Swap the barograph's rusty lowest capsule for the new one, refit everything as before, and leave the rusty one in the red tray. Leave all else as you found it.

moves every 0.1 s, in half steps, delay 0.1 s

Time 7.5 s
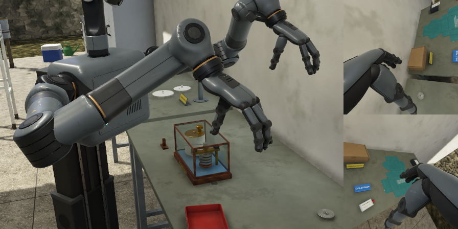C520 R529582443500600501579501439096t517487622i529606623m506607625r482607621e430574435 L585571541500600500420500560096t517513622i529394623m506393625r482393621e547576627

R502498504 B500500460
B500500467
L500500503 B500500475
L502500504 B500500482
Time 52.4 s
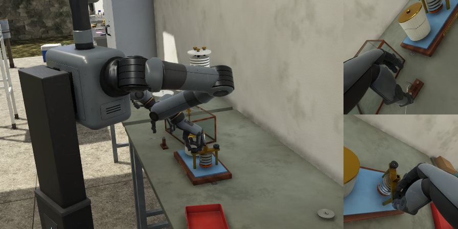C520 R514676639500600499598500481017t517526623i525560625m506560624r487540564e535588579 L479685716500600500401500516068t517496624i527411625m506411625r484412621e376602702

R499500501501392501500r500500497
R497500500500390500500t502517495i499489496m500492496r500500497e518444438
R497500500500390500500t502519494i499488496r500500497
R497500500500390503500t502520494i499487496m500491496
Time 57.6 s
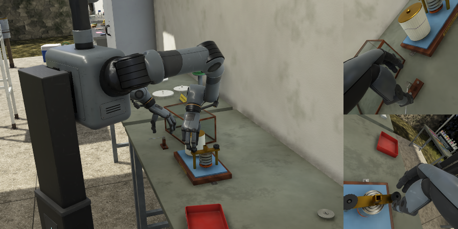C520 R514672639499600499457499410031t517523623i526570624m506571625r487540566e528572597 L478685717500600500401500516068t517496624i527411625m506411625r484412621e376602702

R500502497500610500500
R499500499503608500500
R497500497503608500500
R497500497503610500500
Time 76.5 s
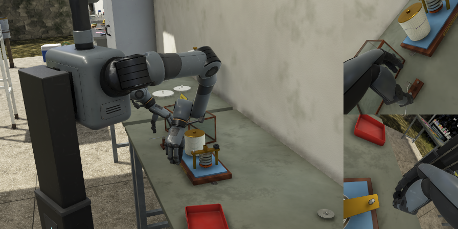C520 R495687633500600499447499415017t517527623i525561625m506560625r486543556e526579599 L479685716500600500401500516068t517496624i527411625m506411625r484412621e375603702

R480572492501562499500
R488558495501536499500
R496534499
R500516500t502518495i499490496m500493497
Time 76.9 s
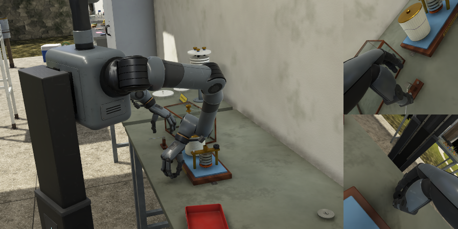C520 R491702631500600499415499447017t517527623i525561625m506560625r486543556e528590592 L479684716500600500401500516068t517496624i527411625m506411625r484412621e375603702

Rt502515496i499491497m500494498
hold
hold
Rt501508499i500495499m500497499
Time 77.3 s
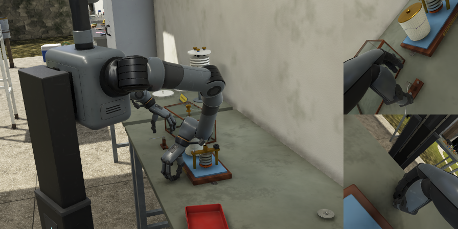C520 R491704631500600500415500447017t517527623i525561625m506560625r486543556e528592592 L478685716500600500401500516068t517496624i527411625m506411625r484412621e375603702

Rt500499500i500499500m500499500
Ri500501500m500501500
Rt500499500i500502500m500502500
Rt500499500i500502500m500503500
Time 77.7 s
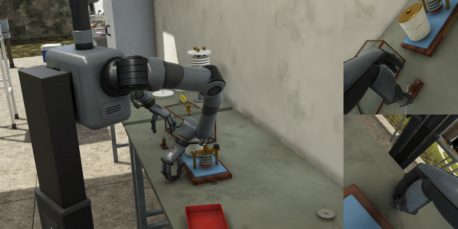C520 R491704631500600500415500447020t516525624i525562625m506561625r486543556e528592592 L478685716500600500401500516068t517496624i527411625m506411625r484412621e375603702

R501496499t500498500i500503500m500503500
R500474500t500493500i501509500m500510500r500499504
R503446500500508500500t500495500r500497506e518454489
R513422504500536500500t500498500r500498507e534438460
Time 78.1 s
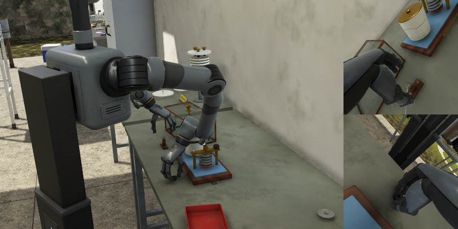C520 R491701631500600500415500447027t516522624i525567625m506566625r486543557e529590592 L479685716500600500401500516068t517496624i527411625m506411625r484412621e375603702

R526412507500566500500t500501500r500499506e542430430
R534422510501584501500r500500504
R537438510501594501500r500500503
R539454511500598500500
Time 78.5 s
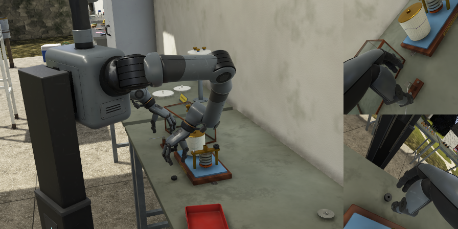C520 R496684632500600500401500487035t516520624i526573625m506572625r487540565e537576579 L478685717500600500401500516068t517496624i527411625m506411625r484412621e376602702

R537462512500598500500
R536468511501596501500
R539470511501596501500
R539474511500596500500
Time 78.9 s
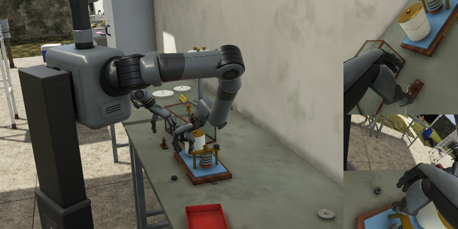C520 R505675635500600500419500559035t516521624i526573625m506572625r487540566e540569559 L479685716500600500401500516068t517496624i527411625m506411625r484412621e376602702

R539478511500596500500
R537480512501596499500
R539482514501598499500
R538484515501598499500e499494504
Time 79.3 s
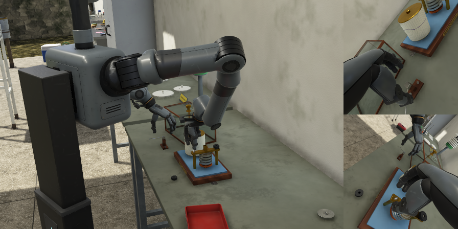C520 R513670637500600500479500598035t516521624i526573625m506572625r487540566e539560553 L479685716500600500401500516068t517496624i527411625m506411625r484412621e376602702

R537488512500596497500e505532488
R537492507499596499500e507550495
R537492507499596499500
R537494512499596499500
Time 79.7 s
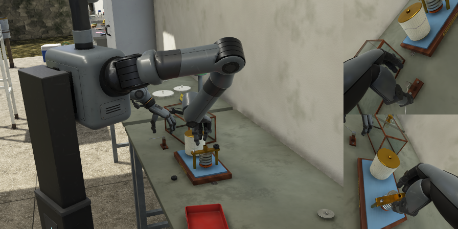C520 R522667640500600500551500586035t516521624i526573625m506572625r487540566e540564553 L478685716500600500401500516068t517496624i527411625m506411625r484412621e375602702

R536494517500598497500e499524569
R535498518500598497500e495524577
R536500517499596499500e493530570
R536506514499596499500e488536567
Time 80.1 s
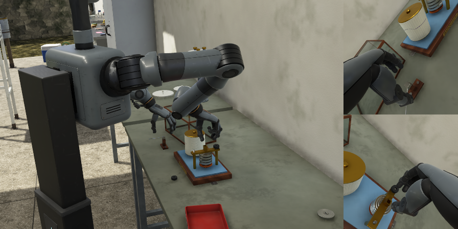C520 R530666643500600500596500528035t516521624i526573625m506572625r487540566e540569565 L478685717500600500401500516068t517496624i527411625m506411625r484412621e375602702

R533514514500592500500e485540564
R526530513500574500500e483542557
R516544509499548499500
R507544507500524500500
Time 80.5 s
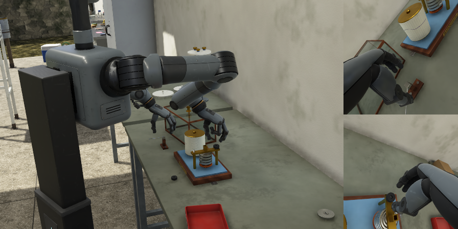C520 R537669645499600499593500462035t516521624i526573625m506572625r487540566e537577578 L479685716500600500401500516068t517496624i527411625m506411625r484412621e375603702

R501534501
R500518500501500499500
R499506499
hold
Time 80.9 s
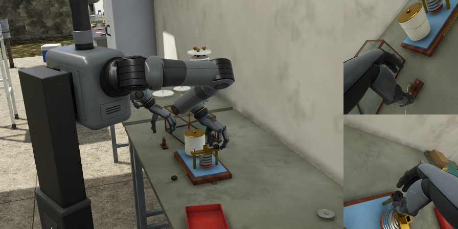C520 R538676646500600499588500452035t516521624i526573625m506572625r487540566e535583581 L478685716500600500401500516068t517496624i527411625m506411625r484412621e375603702

hold
hold
hold
Rt500506500i499493500m500494500
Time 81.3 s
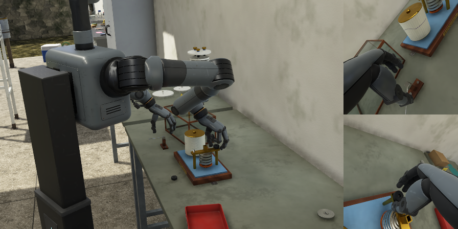C520 R538677646500600500588500453035t516521624i526573625m506572625r487540566e535583581 L478685716500600500401500516068t517496624i527411625m506411625r484412621e375603702

R499500499500498500500
R499500499i499493500m500494500
R499500499500498500500t500505500i499493499m500494499
R501500499500498500500t500499500i499493500m500494500
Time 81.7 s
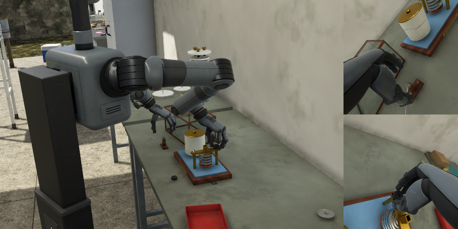C520 R538677645500600500589500454023t517526624i525565625m506566625r487540566e535583581 L478685716500600500401500516068t517496624i527411625m506411625r484412621e375603702

R501500499500498500500i500496500m500494500
R500500500500498500500i500499500m500495500
R499500499500496500500i500500499m500494499
Rt501509498i499493498m500497498
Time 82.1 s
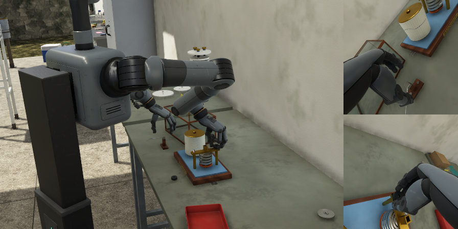C520 R538676645500600499589500455021t517524624i525562625m506560625r487540566e535583581 L479685716500600500401500516068t517496624i527411625m506411625r484412621e375603702

R499500501500498500500t502521494i499487496m500492496r500500498
Rt503528491i499484495m500490494r500500497
R499500501500496500500t502526492m500489495
R500498500500492500500r500500497
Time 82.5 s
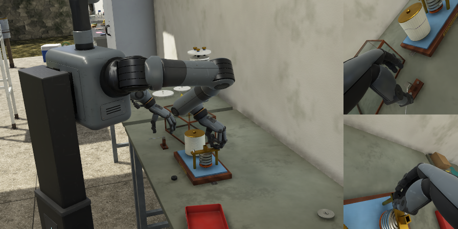C520 R538677645500600499590500457016t517527623i525561625m506558624r487541564e535583581 L479685716500600500401500516068t517496624i527411625m506411625r484412621e375603702

R500498500500488500500r500500497
R500500500500480500500t503525492
R499500499501470501500r500500497
R499500499501458501500e509480478
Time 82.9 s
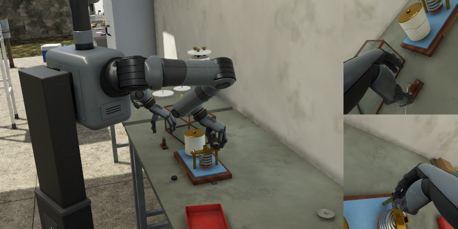C520 R538677645500600499595500469016t516527623i525561625m506558624r487541561e536582579 L479685716500600500401500516068t517496624i527411625m506411625r484412621e375603702

R500500500500446500500
R499500501500424500500t503528490i499483494m500488494r500501498
R499500501500404500500t504530489i499482493m500487493r500501498e514466443
R499500501499394501500t504532488m500486493
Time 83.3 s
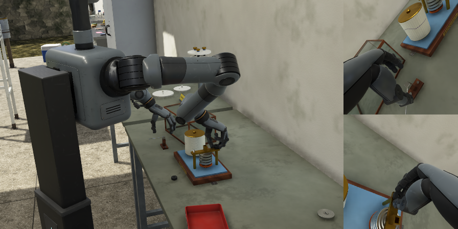C520 R538677646501600500598499517016t516527623i525561625m506559624r487541558e538577572 L478685716500600500401500516068t517496624i527411625m506411625r484412621e375603702

R499500501500392503500t505534486i498480492m500485492r500501499e508466434
R497500500501392501500r500501499
R497500500501392501500r500501499
R497500500501392501500
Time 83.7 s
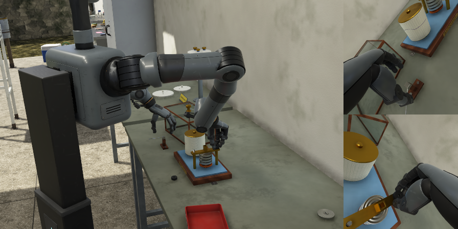C520 R538676646501600500554500584016t516527623i525561625m506559624r486542557e540570559 L479685716500600500401500516068t517496624i527411625m506411625r484412621e375602702

R497498500500394500500
R497498500499394501500
R497500500499394501500e500512533
R497500497499394501500
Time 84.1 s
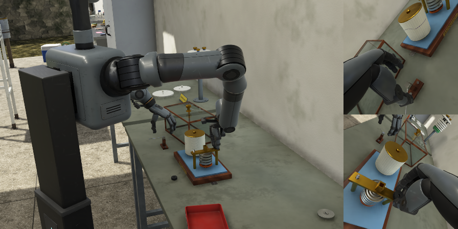C520 R538676646501600500476500597016t516527623i525561625m506559624r486543556e540569556 L479685716500600500401500516068t517496624i527411625m506411625r484412621e375602702

R497500497499394501500
R500500497499394501500
R500498497499394501500
R500500497497394500500
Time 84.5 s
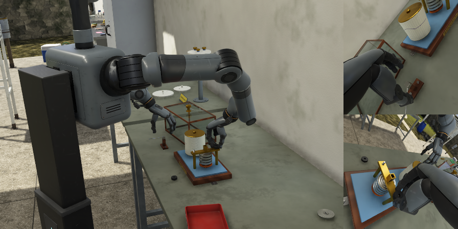C520 R538676646500600501413500549016t516528623i525561625m506559624r486543556e539574569 L478685717500600500401500516068t517496624i527411625m506411625r484412621e375602702

R500500497499392499500
R503498497499392499500
R503498497497394500500
R503498497499394499500e463524564
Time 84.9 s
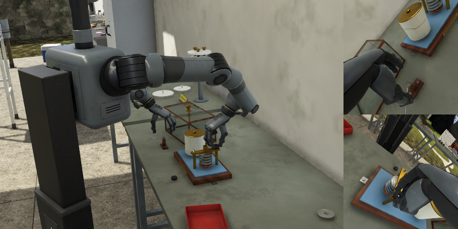C520 R537676645500600501405500470016t516528623i525561625m506559624r486543556e533581588 L478685717500600500401500516068t517496624i527411625m506411625r484412621e375602702

R504500498500394500500
R504500498500394500500
R504498498500392497500e480474536
R504498501500392497500
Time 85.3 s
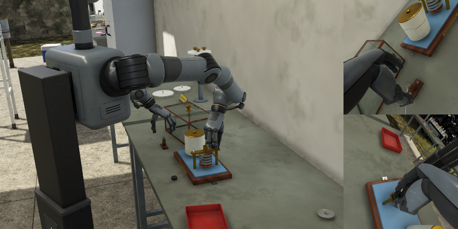C520 R537676645499600500456499410016t516527623i525561625m506559624r486543556e525582600 L478684716500600500401500516068t517496624i527411625m506411625r484412621e375602702

R504500501500392500500
R504500501500394500500
R504498501500394500500e505450494
R504498501501392499500
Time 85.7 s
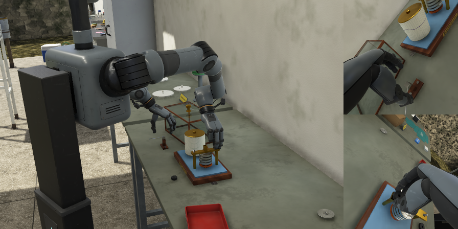C520 R538676645500600499535499406016t516527623i525561625m506559624r486543556e523573604 L478684716500600500401500516068t517496624i527411625m506411625r484412621e375602702

R503500503503394500500
R503500503500394500500e509452481
R502498504500392500500 L500500500
R500500503501394501500e521462459
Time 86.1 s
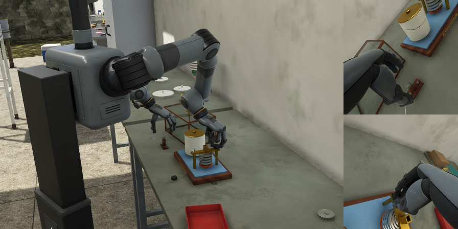C520 R538676645501600499592498462016t516527623i525560625m506559624r486543556e524562600 L478685716500600500401500516068t517496624i527411625m506411625r484412621e376602702

R500500503501402501500e526472451
R499498501500440500500
R499500501500480500500
hold
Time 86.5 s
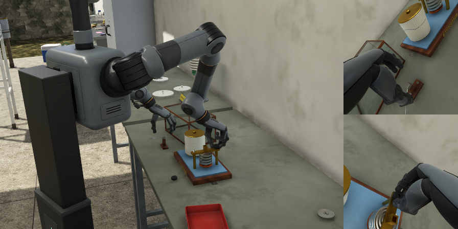C520 R539676646501600499598499519016t516527623i525561625m506558624r486543556e528555593 L479684716500600500401500516068t517496624i527411625m506411625r484412621e375602702

hold
R499498501500502500500t504526491i499484494m500489495
R499498499500506500500t501509498i500495498m500496498 L501500499
R497496500500512500500t500499500i500501500m500501500
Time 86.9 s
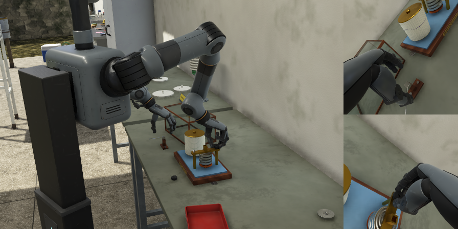C520 R539676646502600499598499518016t516527623i525561625m506559624r486543556e528555593 L478684716500600500401500516068t517496624i527411625m506411625r484412621e375602702

R497496500500520500500t500499500i500501500m500501500
R497492500500534500500t500498500i500501500m500501500
R497488500500552500500i500502500m500501500
R497488500500578500500t501495500i501506499m500506499r500499502
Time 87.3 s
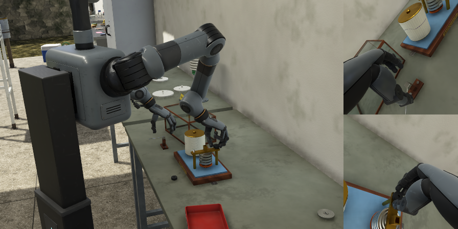C520 R539675646501600499600499497022t516525624i525563626m506562625r486543556e528557594 L479685716500600500401500516068t517496624i527411625m506411625r484412621e375602702

R499490499500598500500t501496500i501509499m500509499r500499505
R501494501500606500500t501499500i501506499m500508499r500498506
R501500501500608500500m500503500r500498506
R501502499500606500500t500502500r500499505
